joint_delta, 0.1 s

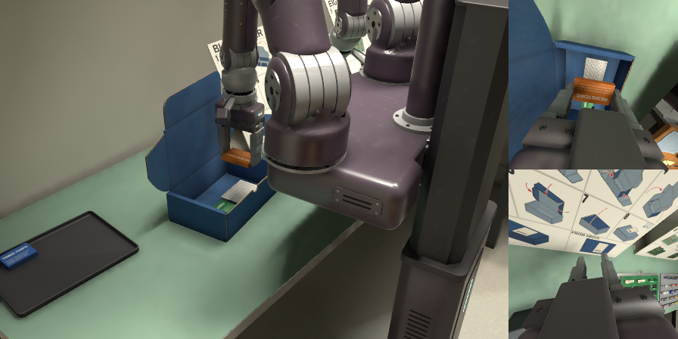R joints 39 17 37 136 0 -48 -55, 311 -393 162, 48 -39 -79, 13 -85 50, 30. L joints -38 37 13 121 -1 9 -50, 310 -5 109, 0 0 -100, -100 -3 0, 69. Torso joints 771. Base. Camera -266 844 701, 46 -72 -52, -84 -54 0

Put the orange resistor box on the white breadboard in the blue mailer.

L499522509487498483503497 B500500500
